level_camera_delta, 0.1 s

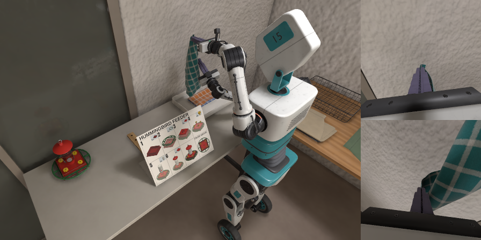R 120 753 1339, -40 -34 85, -89 35 -28, 2. L 79 597 1321, -54 13 83, 84 0 55, 3. Base. Camera 1120, 0 69 72, 100 0 0

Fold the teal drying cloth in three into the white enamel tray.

R512496506499490502498 L505499494502508500497 B500500500
